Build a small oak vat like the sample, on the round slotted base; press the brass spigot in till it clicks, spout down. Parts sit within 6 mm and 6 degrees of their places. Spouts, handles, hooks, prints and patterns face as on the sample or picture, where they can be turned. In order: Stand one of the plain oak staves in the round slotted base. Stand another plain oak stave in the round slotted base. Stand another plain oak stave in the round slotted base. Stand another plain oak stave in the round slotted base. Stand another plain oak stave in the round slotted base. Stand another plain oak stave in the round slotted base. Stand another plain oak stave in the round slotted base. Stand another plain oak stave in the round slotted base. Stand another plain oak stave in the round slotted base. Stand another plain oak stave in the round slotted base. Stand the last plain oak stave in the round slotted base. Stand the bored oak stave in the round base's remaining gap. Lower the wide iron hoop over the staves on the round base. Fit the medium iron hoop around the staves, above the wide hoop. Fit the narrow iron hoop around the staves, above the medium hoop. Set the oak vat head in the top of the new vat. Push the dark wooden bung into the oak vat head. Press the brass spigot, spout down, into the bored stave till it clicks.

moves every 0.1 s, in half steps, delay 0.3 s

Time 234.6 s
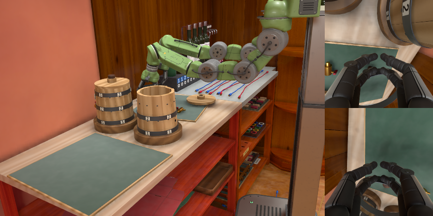C521 R488631716473596496594526477005t518490647i518511647m482511646r482490647e578584694 L474630659477596516406474522005t519510646i518490647m482489647r482510647e554592613

R520388382496512501500 L499388407504514499500
R525406367497514500500 L498406394504516499500m500502500
R525432361497514500500 L501430388503516497500
R525448361497514500500r500499499 L501448391501516499500
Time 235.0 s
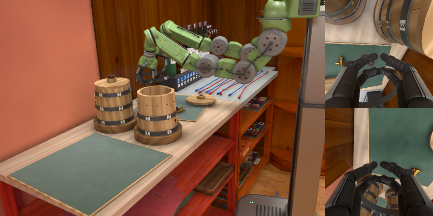C521 R490609705471595492593526473005t518490647i518511647m482511646r482490647e579576692 L473609649479595522407473527005t519510646i518490647m482489646r482511646e551585608

R525464364497514500500m500499501 L501462394501516499500r500500501
R525474364497516500500 L499474395501516499500
R525484364497516500500m500500501 L501482394501516499500
R526492363497514500500 L502492395503516500500
